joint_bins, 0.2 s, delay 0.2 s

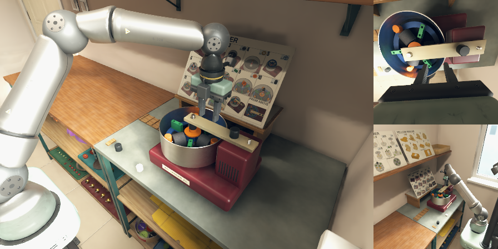R joints -13 43 -70 81 41 83 124, 534 -259 1115, 0 0 -100, -1 -100 0, 40. Torso joints 537. Base. Camera 64 -556 1494, 62 50 -60, 63 -78 0

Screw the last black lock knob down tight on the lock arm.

97 107 128 154 111 110 98 98 128 128 128 128
